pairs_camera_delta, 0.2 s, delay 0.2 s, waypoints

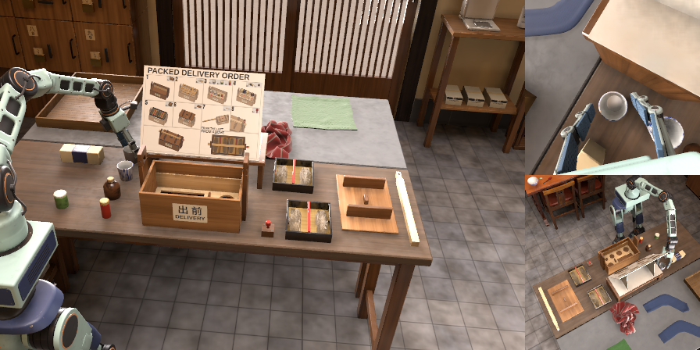R -499 -103 1960, 19 67 72, 65 46 -60, 80. Base. Camera 1931, 5 -82 -58

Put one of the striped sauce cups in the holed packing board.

position x=+1 y=-1 z=-1 rotation rx=+0.2 ry=-0.3 rz=-0.4 grip=-46 | base forward=+0 left=+0 turn_left=+0.0
